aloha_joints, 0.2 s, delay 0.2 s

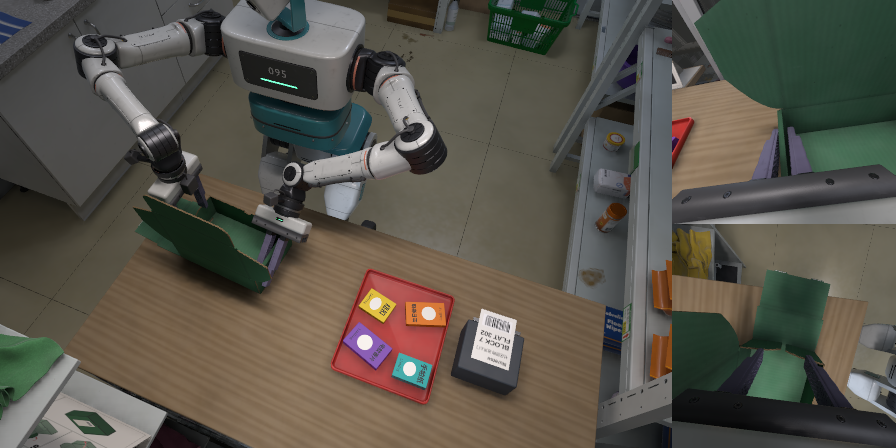R joints 108 25 -103 90 -74 85 -26, 483 -99 84, 1 0 -100, -100 2 -1, 75. L joints 107 32 -127 122 -153 65 -69, 559 121 37, 80 -7 -59, -9 -100 0, 15. Torso joints 271. Base. Camera 933 464 1004, -50 -20 -84, -36 93 -1
[1.868, 0.567, -2.212, 2.127, -2.663, 1.138, -1.212, 0.12, 1.889, 0.436, -1.799, 1.569, -1.290, 1.484, -0.459, 0.58, 0.271, 0.000, 0.000, 0.000]

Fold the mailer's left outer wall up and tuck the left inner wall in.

[1.866, 0.568, -2.213, 2.120, -2.664, 1.132, -1.215, 0.00, 1.861, 0.435, -1.815, 1.567, -1.301, 1.463, -0.472, 0.59, 0.270, 0.000, 0.000, 0.000]
